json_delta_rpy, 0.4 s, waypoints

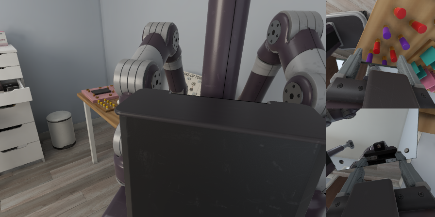R 329 -82 121, 2 7 -100, 96 -27 0, 80. L 392 137 124, -2 -8 -100, 96 -27 0, 80. Base. Camera -367 -1 600, 88 25 -40, 28 -96 1

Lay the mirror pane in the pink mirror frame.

{"right": {"position": {"x": 4.7, "y": 5.6, "z": 2.2}, "rotation": {"roll": 1.2, "pitch": -0.6, "yaw": -0.4}}, "left": {"position": {"x": -3.3, "y": -7.0, "z": -0.2}, "rotation": {"roll": -1.1, "pitch": 0.5, "yaw": -0.1}}, "base": {"forward": 0.0, "left": 2.8, "turn_left": 0.3}}
